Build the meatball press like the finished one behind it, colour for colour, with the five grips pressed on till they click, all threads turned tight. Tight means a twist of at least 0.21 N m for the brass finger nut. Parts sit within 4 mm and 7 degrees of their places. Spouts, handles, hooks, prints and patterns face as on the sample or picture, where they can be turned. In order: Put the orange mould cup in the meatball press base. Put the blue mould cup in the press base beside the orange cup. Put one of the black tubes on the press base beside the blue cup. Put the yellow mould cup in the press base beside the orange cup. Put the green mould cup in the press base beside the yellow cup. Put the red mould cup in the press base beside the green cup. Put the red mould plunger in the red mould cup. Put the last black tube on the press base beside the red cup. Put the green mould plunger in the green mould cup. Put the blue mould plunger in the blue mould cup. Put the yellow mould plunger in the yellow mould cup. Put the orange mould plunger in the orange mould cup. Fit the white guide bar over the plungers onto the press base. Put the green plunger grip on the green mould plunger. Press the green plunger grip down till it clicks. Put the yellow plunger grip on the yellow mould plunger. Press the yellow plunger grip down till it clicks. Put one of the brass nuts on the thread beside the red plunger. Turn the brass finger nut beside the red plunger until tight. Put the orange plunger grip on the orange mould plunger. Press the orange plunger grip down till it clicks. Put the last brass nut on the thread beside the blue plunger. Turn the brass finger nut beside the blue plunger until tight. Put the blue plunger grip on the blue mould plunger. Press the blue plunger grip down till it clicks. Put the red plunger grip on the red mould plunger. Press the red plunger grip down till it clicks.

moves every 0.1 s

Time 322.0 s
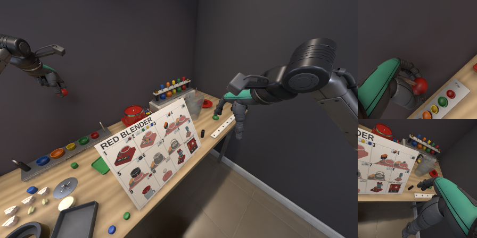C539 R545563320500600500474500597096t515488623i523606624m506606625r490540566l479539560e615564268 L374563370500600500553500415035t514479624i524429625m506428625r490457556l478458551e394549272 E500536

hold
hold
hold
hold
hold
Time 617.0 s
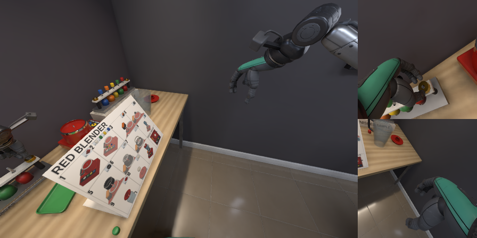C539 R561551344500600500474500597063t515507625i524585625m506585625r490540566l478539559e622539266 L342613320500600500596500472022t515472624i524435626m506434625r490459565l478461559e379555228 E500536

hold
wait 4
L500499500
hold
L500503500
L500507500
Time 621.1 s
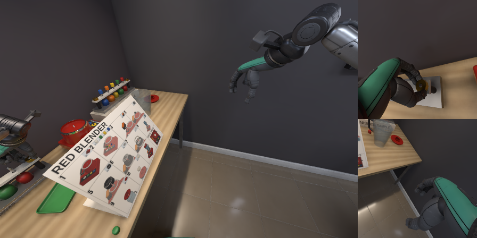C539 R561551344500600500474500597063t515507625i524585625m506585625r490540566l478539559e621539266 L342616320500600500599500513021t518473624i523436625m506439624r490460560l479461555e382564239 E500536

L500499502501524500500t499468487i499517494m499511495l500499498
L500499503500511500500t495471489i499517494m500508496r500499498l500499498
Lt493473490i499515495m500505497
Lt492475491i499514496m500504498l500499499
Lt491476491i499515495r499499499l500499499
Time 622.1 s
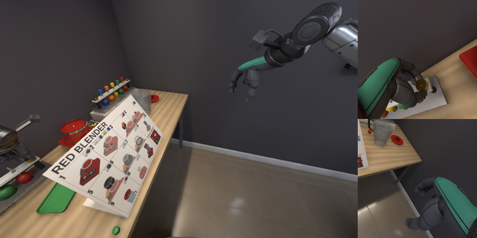C539 R561551344500600500474500597063t515507625i524585625m506585625r490540566l478539559e622539266 L342616320500600500597500477021t520473624i524434626m505439624r490457556l478458551e378553231 E500536

Lt491471489i497518494m501508497
Lt491470488
Lt490471488
L500500503500496499500t489471489
L500500503501491499500t496479493i498513496m501506497
L500500503501492500500t497492498i499505499m500502499
Lt502500500i500499500m500500499
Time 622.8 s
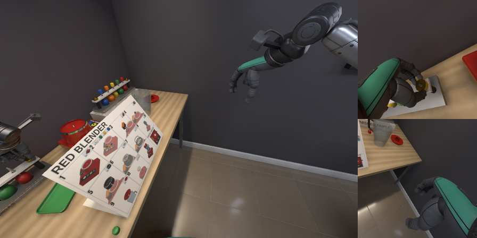C539 R561551344500600500474500597063t515507625i524585625m506585625r490540566l478539559e622539266 L342616320500600500599500487022t518473624i525434626m505439624r490457556l478458551e379555232 E500536

Lt502501500i500498500m500499500
Lt502501500i500498500m500498500
Lt501502500i500498500m500498501
Lt500505500i500495500m500493501r500501501l500501501
Lt497505500i499495500m501491501r500501502
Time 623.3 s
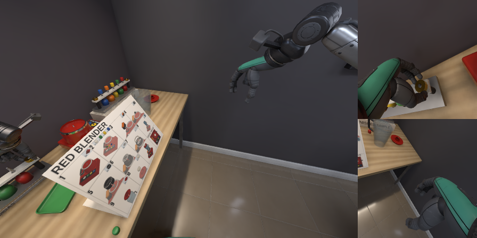C539 R561551344500600500474500597063t515507625i524585625m506585625r490540566l478539559e622539266 L342616320500600500599500486029t519477624i525430626m505434625r490457556l478458551e379555232 E500536

Lt497503500i499497500m502492500r500502506l501502505
Lt497500500m501497500r500501504l501501503
Ll501501505
Lr500502503l500501504
Lt499500500r500502503l500501504
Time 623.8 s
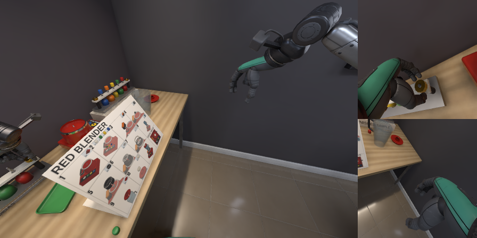C539 R561551344500600500474500597063t515507625i524585625m506585625r490540566l478539559e622539266 L342616320500600500599500486037t516479624i524427626m506427625r490460562l479461557e379556232 E500536

Lr500501503l500500502
L500499500
Lr500499501
Lr500499501
Lr500499501
L500499500
L500498500500498499500r500500501
L500498500500489499500
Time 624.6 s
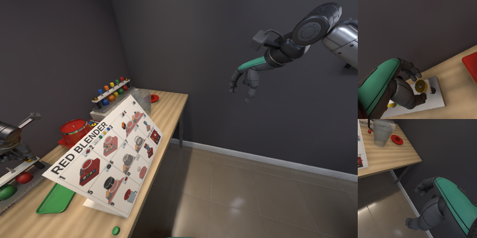C539 R561551344500600500474500597063t515507625i524585625m506585625r490540566l478539559e622539266 L342616320500600500599500487037t515479624i524427626m506428625r490460566l478461559e379556232 E500536

L500499500500479500500
L501500501500472500500
L501500501499473500500
L502500501499482500500
L501500500
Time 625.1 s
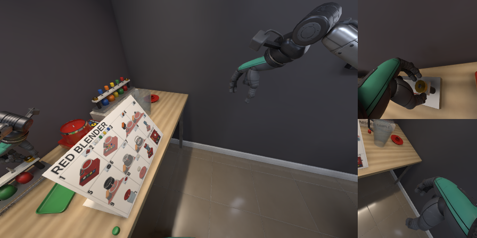C539 R561551344500600500474500597063t515507625i524585625m506585625r490540566l478539559e622539266 L342616320500600500597500523037t515479624i524427626m506428625r490460566l478461559e384566243 E500536

hold
Lt500498500i500504500m500503500
Lt500492500i500506500m500508500
Lt500490500i500506500m500505500
Lt500496500i500507500m500505500
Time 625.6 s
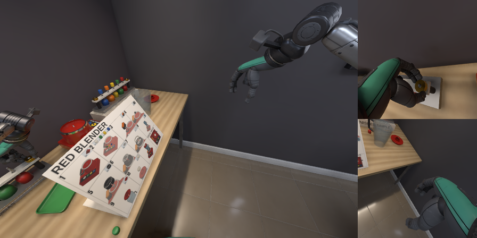C539 R561551344500600500474500597063t515507625i524585625m506585625r490540566l478539559e622539266 L342616320500600500597500526026t515474625i524433626m506433625r490460566l478461559e384566243 E500536

Lt500495499i500504499m500503499
Lt502481494i498510497m500509496r500500498l501500498
Lt504467487i497516494m500515493r500500497
Lt504464484i497518493m500516493r500500497l501500497
L499499499500502500500t505463484i498520493m499518493r500500497
L499499499500514500500t505463483m499518492r500500497l500500498
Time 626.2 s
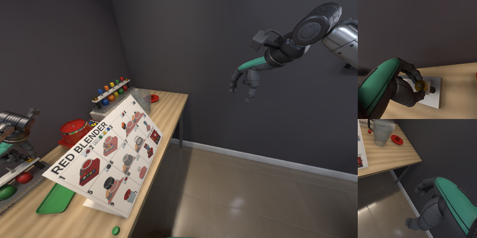C539 R561551344500600500474500597063t515507625i524585625m506585625r490540566l478539559e622539266 L342616320500600500597500525021t515471624i524435625m506436625r490460563l479461556e384566243 E500536

L498500499500527500500t505462482i497521492m499519492r500500497l500500498
L499500500501533500500t504463483i497519493m500516493r500500497l500499498e484467470
L498499500501531500500t500467487i497518494m500512495r500500497l500499498e484451477
L500499502501526500500t495472489i498515495m500508496l500499498e487443489
L501499503500516500500t491476492i498513496m501505498r500499498l500499498
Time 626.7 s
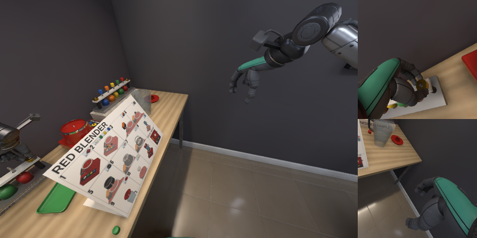C539 R561551344500600500474500597063t515507625i524585625m506585625r490540566l478539559e622539266 L342616320500600500598500480019t524472624i524435626m505440624r491460558l479460553e378548232 E500536

Lt489479493i498512496m501503498l500499498
Lt487481493
Lr499499499l500499499
Lt488477492i498515496m501506498e500497501
L501499504501507500500t490472489i497517494m501508496r499498499e500470508
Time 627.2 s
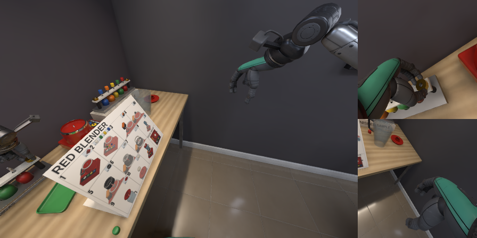C539 R561551344500600500474500597063t515507625i524585625m506585625r490540566l478539559e622539266 L342616320500600499597499475020t521471624i525434626m504438624r490459556l478458551e377543232 E500536

L501500504501514500500t491470488i497518494m501510496e502453510
L500499503501516500500t490471488i497517494m502509496
hold
Lt489472488
Lt488473489m502508497
hold
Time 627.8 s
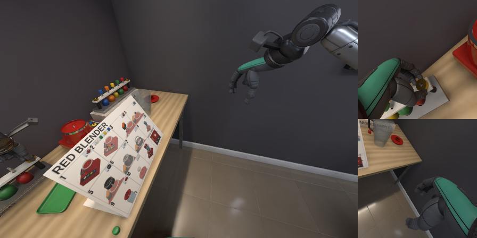C539 R561551344500600500474500597063t515507625i524585625m506585625r490540566l478539559e622539266 L342616320500600499592500462020t521471624i525434626m504439624r490457556l478458551e378530235 E500536

Lt486474490i497516495m502507497
L501500505501498500500t486475490
L501500505501492500500t492480493i498512496m501505497
L501499504501493499500t496492498i499505499m501502499
L500499504501497499500t501500500i500499500m500501500
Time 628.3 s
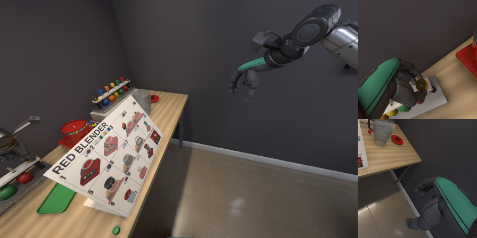C539 R561551344500600500474500597063t515507625i524585625m506585625r490540566l478539559e622539266 L342616320500600499595500470022t519472624i525433626m504438624r490457556l478458551e377535234 E500536

Lt502501500i500499500m500499500
Lt501501500i500498500m500498500
Lt501501500i500497500m500498500
L500500501t500504500i500495500m500495500r500500501l500500501
Lt497506500m501492500r500500503l500502504
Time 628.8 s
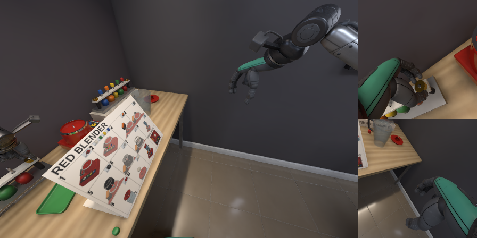C539 R561551344500600500474500597063t515507625i524585625m506585625r490540566l478539559e622539266 L342616320500600500595500470028t521475624i525430626m504434625r490458556l478458551e377536234 E500536

Lt496504500i499498500m502492500r500501503l500501503
Lt496502500m502497500r500502506l501502505
Lt497500500l500500503
Lr500500504l500500503
Lr500500502l500500502
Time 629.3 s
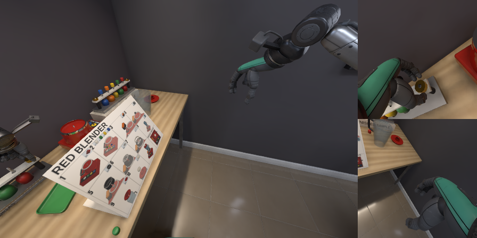C539 R561551344500600500474500597063t515507625i524585625m506585625r490540566l478539559e622539266 L342616320500600500595500470036t516479624i524428626m506428625r490459564l478460557e377536234 E500536

Lr500500502
Lr500500502
Lr500500502l501500501
hold
Ll501501501e499505499
Le498509497
hold
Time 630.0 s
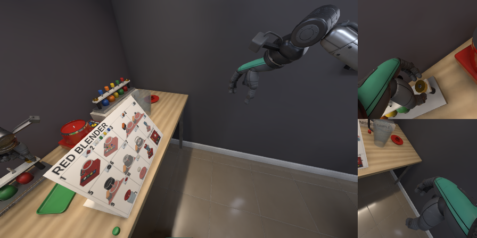C539 R561552344500600500474500597063t515507625i524585625m506585625r490540566l478539559e622539266 L342617321500600500595500470036t515479624i524428626m506428625r490460566l479461560e377538233 E500536

Re501500500 Le500506498
hold
L501500501
hold
hold
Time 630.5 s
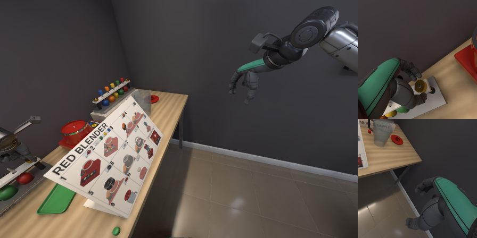C539 R561552344500600500474500597063t515507625i524585625m506585625r490540566l478539559e622540266 L342617321500600500595500470036t515479624i524428626m506428625r490460566l479461560e377540233 E500536

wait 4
L500501500500499500500
L500501499500491500500
L499500499500481500500
L499500499500468500500
L500500500500460500500
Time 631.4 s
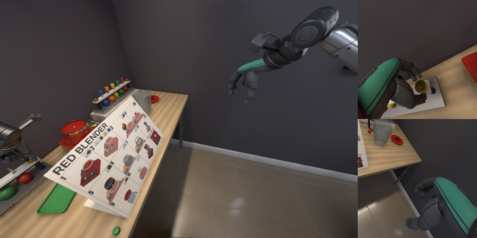C539 R561552344500600500474500597063t515507625i524585625m506585625r490540566l478539559e622540266 L342617321500600500600500493036t515479624i524428626m506428625r490460566l479461560e379555235 E500536

L502500501500456500500
L502499501499457500500
L502500501499463500500
L502500500499471500500
L501500499499483500500
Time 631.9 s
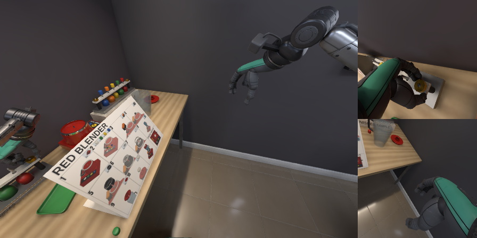C539 R561552344500600500474500597063t515507625i524585625m506585625r490540566l478539559e622540266 L342617321500600500583499555036t515479624i524428626m506428625r490460566l479461560e389568253 E500536

hold
hold
Lt500497500i500504500m500502500
Lt500495500i500506500m500508500
Lt499495500i500506500m500507501
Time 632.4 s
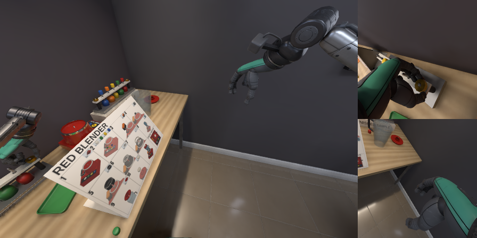C539 R561552344500600500474500597063t515507625i524585625m506585625r490540566l478539559e622540266 L342617321500600500580500560029t516475624i524432626m506432625r490460566l479461560e390568255 E500536

Lt499495500i500507500m500505500
Lt500496500i500501500m500499500
Lt501493498i499505498m500505498r500500499
Lt502477492i498513496m499513495r500500497l500500498
Lt504464484i497521492m499520491
L500500500500502500500r500500497l501500497
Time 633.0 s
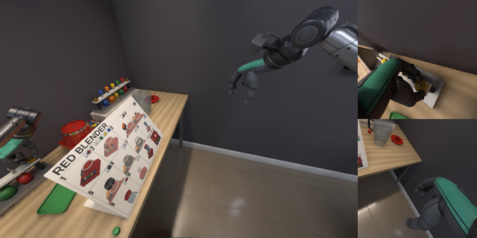C539 R561552344500600500474500597063t515507625i524585625m506585625r490540566l478539559e622540266 L342617321500600500580500560021t515471624i524435625m506435625r490460564l479461558e390568255 E500536

L499500500501514500500t504464483i497521492m499520491r500500497l501499497
L499500500501528501500t504464483r500500497
L499500499500537501500t504462482m500521490r500500497l500500498e479484460
L499500500500536500500t501465484i495518493m502518492r500500497l500500498
L499500500500524500500t497468486i495517494m502515493l500500498
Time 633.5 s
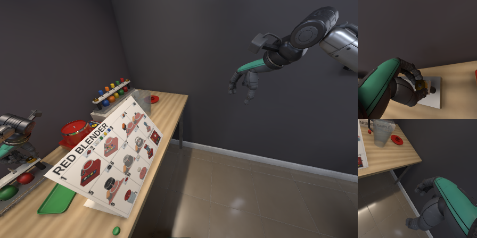C539 R561552344500600500474500597063t515507625i524585625m506585625r490540566l478539559e622540266 L342617321500600500598500522019t523471624i525436625m504438624r490460560l479460554e383564242 E500536

L500500501500511500500t493471488i497516495m501511495r500499497l500499498
Lt490474490i498515495m501510496l500499498
Lt488475491i499514496m501509497
Lt487477492m501508497r500499499l500499499
L500500501501498499500t486479492i499513496
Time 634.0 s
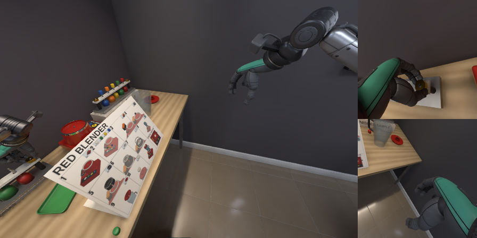C539 R561552344500600500474500597063t515507625i524585625m506585625r490540566l478539559e622540266 L342617321500600500599500513020t523472624i524435626m506437625r490459557l478459551e382562240 E500536

L500500501501493499500t486480493i498511497m501507497r500499499
L501500501500491500500t493490497i499506498m500504498
Lt502500500i500499500m500501500r500501500
Lt503501500m500501500
Lt502502500i500499500m500500499
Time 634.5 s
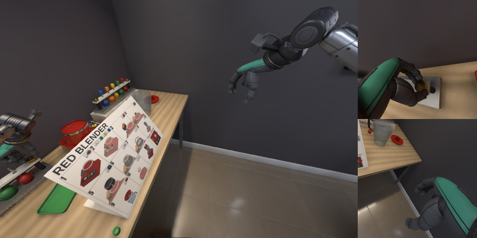C539 R561552344500600500474500597063t515507625i524585625m506585625r490540566l478539559e622540266 L342617321500600500597500522024t523473624i524434626m506435626r490459557l478458551e384564242 E500536

Lt501502500i500498500m500499500
Lt500503500i500497500m500498500
Lt497506500i500493500m500493500r500501502l500500502
Lt495505500i500495499m501492499r500501506l501502505
Lt494503500i499498500m501494500r500501505l500501503
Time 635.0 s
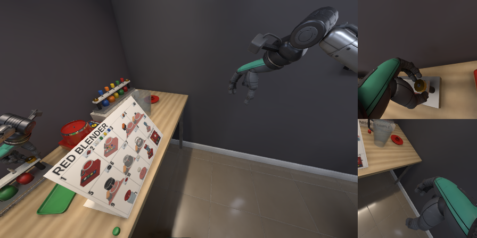C539 R561552344500600500474500597063t515507625i524585625m506585625r490540566l478539559e622540266 L342617321500600500598500522037t519479624i524427625m506427625r490460561l478460554e383564242 E500536

Lm500499500l501502505
Lt497500500r500500502l500501504
Lm500501500r500500502
Lr500500502l500500502
Lr500500502
hold
Lr500499501
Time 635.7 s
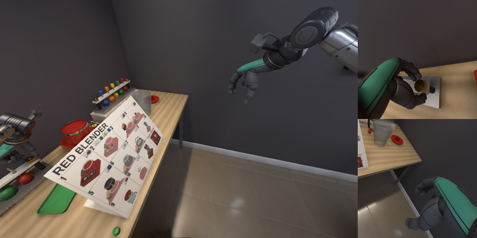C539 R561552344500600500474500597063t515507625i524585625m506585625r490540566l478539559e622540266 L342617321500600500598500522037t516479624i523428626m506427625r490460565l478461559e383564242 E500536

Lr500499501e504510501
Le509520502
L500501500e513527503
Le516528505
Le518528506
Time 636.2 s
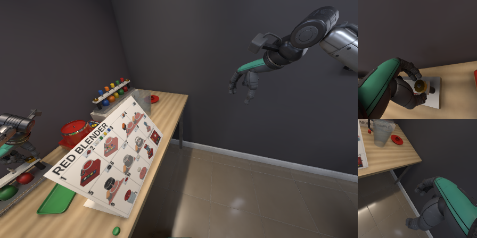C539 R561552344500600500474500597063t515507625i524585625m506585625r490540566l478539559e622540266 L342617321500600500598500522037t515479624i523428626m506427625r490460566l478461560e388573243 E500536

L500500499e520527508
Le520524509
L500500499500499500500
hold
hold
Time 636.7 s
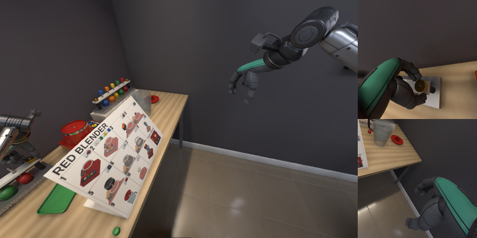C539 R561552344500600500474500597063t515507625i524585625m506585625r490540566l478539559e622540266 L342617321500600500597500523037t515479624i523428626m506427625r490460566l478461560e395582246 E500536

hold
L500499499
L500499499500498500500
L500499500500496500500
L500500500500496500500
L500500500
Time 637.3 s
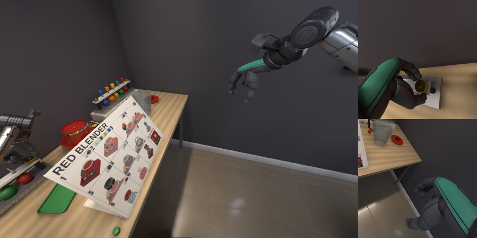C539 R561552344500600500474500597063t515507625i524585625m506585625r490540566l478539559e622540266 L342617321500600500596500526037t515479624i523428626m506427625r490460566l478461560e395582247 E500536

hold
Lt500498500i500504500m500503500
Lt500492500i500506500m500508500
Lt499490500i500506500m500507500
Lt499496500i500506500m500505500
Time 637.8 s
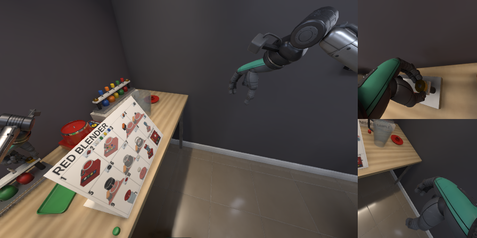C539 R561552344500600500474500597063t515507625i524585625m506585625r490540566l478539559e622540266 L342617321500600500596500527026t515475625i523433626m506433625r490460566l478461560e395582248 E500536

Lt500497499i500503499m500501499
Lt502481494i499510497m500508497r500500498l501500498
Lt504468488i498515494m499514494r500500497
Lt503473491i498512496m499510496l501500497
L500499500500503500500t504470489i498514495m499511495r500500497
L499499499500515500500r500500497l501500497
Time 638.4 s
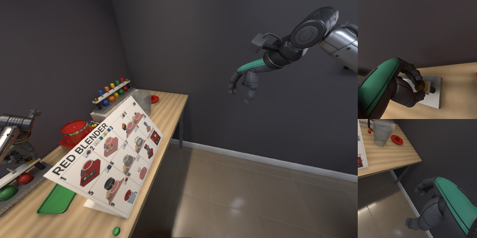C539 R561552344500600500474500597063t515507625i524585625m506585625r490540566l478539559e622540266 L342617321500600500597500526021t514472624i523435625m505437624r491460563l479461557e395582247 E500536

L499499499500528500500t504471489
L499499499501536501500t503470488i498515495r499500497l500500498
L499499500501536501500t500467486i498517494m500511495l500500498
L499499501501524501500t498465484i498520493m501511495r500499497l500500498
L499499502500511500500t495464484i498521492l500499498
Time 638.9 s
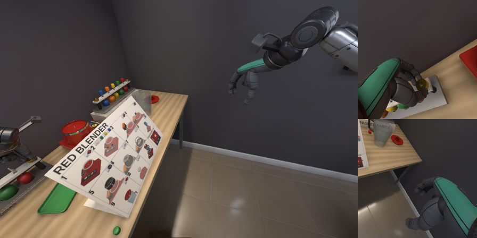C539 R561552344500600500474500597063t515507625i524585625m506585625r490540566l478539559e622540266 L342617320500600500597500476019t524471624i522434625m505440623r490459558l479461553e392582234 E500536

L500499503t493466485m501508496r500499498
Lt491467486i499520493r499499499l500499499
Lt490468486m500507496r499499499l500499499
Lt495483495i500510497m500504498
Lt501500500i499500500m500500501r501501500l500501501
Lt501501500i499499500m500499500r501501501l500501501
Lt500501500i500499500m500498500
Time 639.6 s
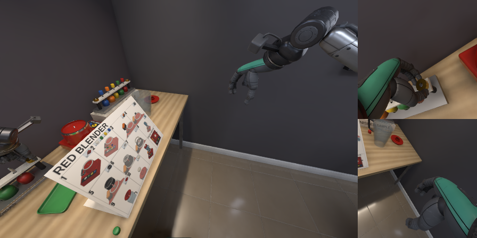C539 R561552344500600500474500597063t515507625i524585625m506585625r490540566l478539559e622540266 L342617320500600500597500476023t524474624i522432625m505440624r491459557l478460552e391582233 E500536

Lt500501500i500498500m500498500
Lt500501500i500497500m500497500
Lt497506500i500495500m501491501r500501502l501500502
Lt494505500i501497500m501490501r499501506l501500503
Lt493503500m501492501l500501503
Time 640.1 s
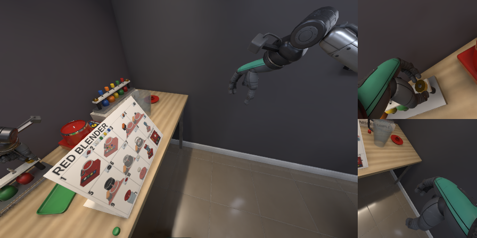C539 R561552344500600500474500597063t515507625i524585625m506585625r490540566l478539559e622540266 L342617321500600500597500475033t522478624i522428625m506432624r491460559l479460553e391582233 E500536

Li501500500m500497500
Lt497500500i501500500r500500502l500500502
Lm500501500r500500502l501500502
Lr500500502
Ll500500502
Lr500499501l500500502
hold
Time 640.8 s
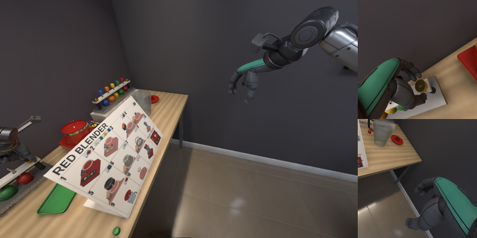C539 R561552344500600500474500597063t515507625i524585625m506585625r490540566l478539559e622540266 L342617321500600500597500475037t515479624i523427626m506427625r490460566l479461559e391582233 E500536

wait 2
L500500500500499500500
L500499500500491500500
L500499500500481500500
L501499501500470500500
L501500501500463500500
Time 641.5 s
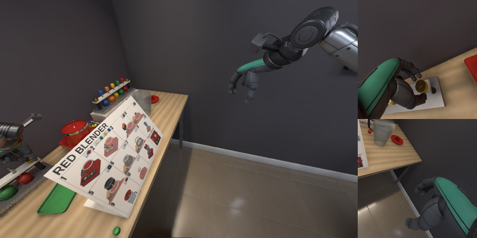C539 R561552344500600500474500597063t515507625i524585625m506585625r490540566l478539559e622540266 L342617321500600500600500498037t515479624i523427626m506427625r490460566l479461559e393582239 E500536

L501500501500465500500
L501500500500472500500
L500500500500484500500
hold
hold
